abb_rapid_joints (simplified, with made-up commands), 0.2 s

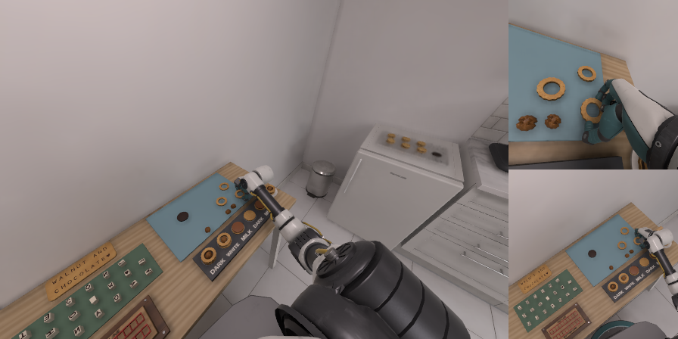R joints 18 26 85 32 -64 11, 542 -372 10, 4 24 -97, 99 -17 0, 31, tips 16 15 109, 16 78 108, 6 43 70, -10 40 62, -21 40 56. Torso joints 399. Base. Camera 63 -60 661, 58 -49 -65, -64 -77 1
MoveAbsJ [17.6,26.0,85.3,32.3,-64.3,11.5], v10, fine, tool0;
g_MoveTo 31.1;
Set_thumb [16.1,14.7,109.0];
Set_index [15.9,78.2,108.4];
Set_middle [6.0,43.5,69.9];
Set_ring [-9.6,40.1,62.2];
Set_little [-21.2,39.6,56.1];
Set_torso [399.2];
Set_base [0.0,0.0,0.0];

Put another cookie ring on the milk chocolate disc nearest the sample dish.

MoveAbsJ [17.8,26.5,86.8,32.4,-65.6,12.2], v60, fine, tool0;
g_MoveTo 16.6;
Set_thumb [15.2,18.4,108.4];
Set_index [16.3,75.1,107.6];
Set_middle [6.0,43.5,66.9];
Set_ring [-9.5,40.1,59.2];
Set_little [-20.4,40.4,55.0];
Set_base [-0.1,-0.1,0.0];
